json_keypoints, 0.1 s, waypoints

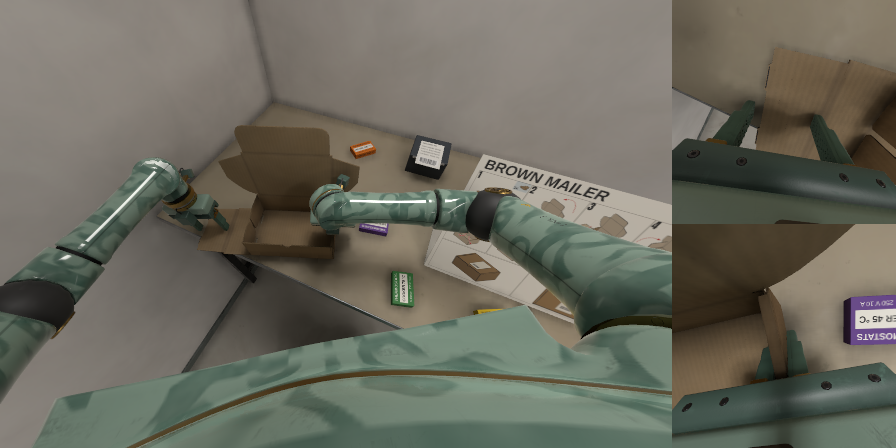R 475 -68 801, 39 -9 -91, -23 -97 0, 9. L 526 288 796, -2 -8 -100, -21 -97 8, 72. Base. Camera 132 -12 1359, 51 -9 -85, -17 -98 0
{"right": {"points": [427.5, -57.4, 910.7, 478.2, -54.0, 801.0, 471.5, -82.5, 800.9]}, "left": {"points": [528.2, 297.6, 915.4, 516.3, 242.9, 799.7, 535.9, 332.4, 791.9]}, "base": [0.0, 0.0, 0.000]}

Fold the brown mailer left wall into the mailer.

{"right": {"points": [427.2, -56.3, 905.8, 478.1, -56.0, 796.3, 472.1, -81.6, 796.6]}, "left": {"points": [529.2, 296.5, 907.3, 517.1, 241.3, 791.8, 536.9, 331.4, 783.7]}, "base": [0.0, -0.2, -0.001]}
